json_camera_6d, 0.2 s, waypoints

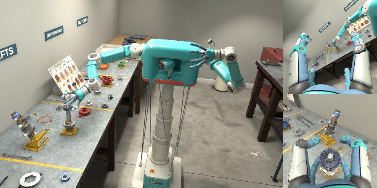R -473 61 1525, -76 57 -30, -19 24 95, 73, tips 0 -40 123, 41 0 123, 0 46 123, -46 0 123. L 297 -222 1414, -99 2 14, 11 -53 84, 126, tips 0 73 123, 73 0 123, 0 -73 123, -73 0 123. Base. Camera 957, 6 -90 -43
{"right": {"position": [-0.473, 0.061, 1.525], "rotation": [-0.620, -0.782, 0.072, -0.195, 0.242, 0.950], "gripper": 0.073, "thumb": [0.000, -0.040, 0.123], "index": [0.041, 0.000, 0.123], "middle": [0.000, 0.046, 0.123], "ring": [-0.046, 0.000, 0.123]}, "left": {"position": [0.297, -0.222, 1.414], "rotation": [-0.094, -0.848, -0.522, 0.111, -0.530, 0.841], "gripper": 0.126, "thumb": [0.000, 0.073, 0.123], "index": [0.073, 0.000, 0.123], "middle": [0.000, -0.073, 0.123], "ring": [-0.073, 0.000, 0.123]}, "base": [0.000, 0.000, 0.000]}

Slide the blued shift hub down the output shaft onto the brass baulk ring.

{"right": {"position": [-0.473, 0.069, 1.530], "rotation": [-0.620, -0.781, 0.072, -0.195, 0.242, 0.950], "gripper": 0.058, "thumb": [0.000, -0.041, 0.123], "index": [0.041, 0.000, 0.123], "middle": [0.000, 0.005, 0.109], "ring": [-0.005, 0.000, 0.109]}, "left": {"position": [0.297, -0.222, 1.414], "rotation": [-0.094, -0.848, -0.521, 0.111, -0.529, 0.841], "gripper": 0.126, "thumb": [0.000, 0.073, 0.123], "index": [0.073, 0.000, 0.123], "middle": [0.000, -0.073, 0.123], "ring": [-0.073, 0.000, 0.123]}, "base": [0.000, 0.000, 0.000]}
